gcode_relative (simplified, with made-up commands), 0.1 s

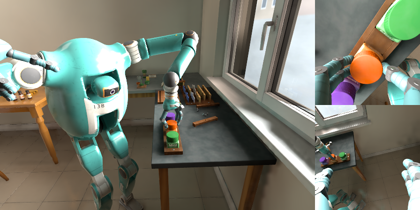R 318 -265 427, 57 52 -64, 59 -80 -12, 126, tips 0 -75 146, 12 74 147, -12 74 147. L 339 229 75, 0 -1 -100, -22 -98 1, 46, tips 0 32 145, 12 -31 146, -12 -33 146. Base. Camera 828 -333 523, -66 63 -41, 71 70 -5

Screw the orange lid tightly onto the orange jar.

T2 G91 G1 X0.3 Y0.2 Z0.2 A0.2 B-0.1 C10.1 S31.4
T2 M100 (thumb) 0.0 0.6 1.0
